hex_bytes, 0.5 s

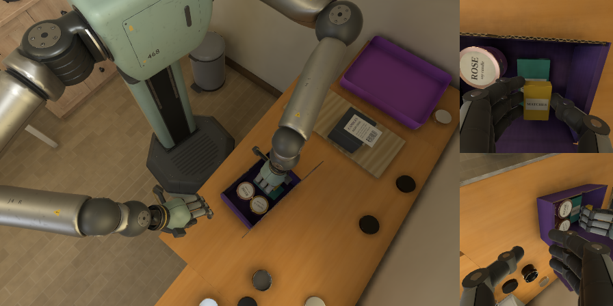R -87 794 116, 51 84 15, 66 -50 56, 34, tips 0 -26 145, 23 25 147, 0 25 146, -23 25 147. L 143 886 251, 0 100 1, 76 -1 65, 32, tips 0 26 145, 23 -24 146, 0 -23 146, -23 -23 146. Base. Camera 957, 0 93 36, 100 0 0

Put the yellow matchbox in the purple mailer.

800800800800800800BAF800800800800800800800800800800800800807803969800800800DD5800800800800800800800800800800800800800800800
